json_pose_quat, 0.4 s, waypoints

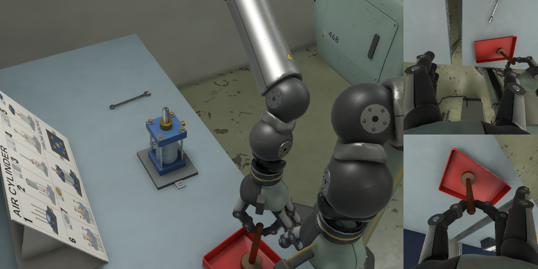R 483 205 168, 5 14 -99, -73 68 6, 10, tips 0 -15 144, 23 88 141, 0 13 146, -23 85 142. L 537 402 340, 0 0 -100, 0 -100 0, 126, tips 0 76 145, 23 -74 147, 0 -74 147, -23 -74 147. Base. Camera 866 606 996, -35 -60 -72, -88 47 4
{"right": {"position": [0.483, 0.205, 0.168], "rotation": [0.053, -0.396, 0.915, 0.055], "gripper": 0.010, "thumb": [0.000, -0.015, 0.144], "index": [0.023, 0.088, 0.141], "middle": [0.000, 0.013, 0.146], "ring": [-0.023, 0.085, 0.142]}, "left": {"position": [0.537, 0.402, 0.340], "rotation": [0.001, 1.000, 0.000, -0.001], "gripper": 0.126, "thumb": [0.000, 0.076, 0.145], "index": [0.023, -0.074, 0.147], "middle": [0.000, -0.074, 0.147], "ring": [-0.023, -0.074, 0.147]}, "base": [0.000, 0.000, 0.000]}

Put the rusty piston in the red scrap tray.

{"right": {"position": [0.482, 0.204, 0.161], "gripper": 0.000, "thumb": [0.000, 0.001, 0.137], "index": [0.023, 0.089, 0.140], "middle": [0.000, -0.009, 0.135], "ring": [-0.023, 0.085, 0.143]}, "left": {"rotation": [0.000, 1.000, 0.000, -0.001]}}
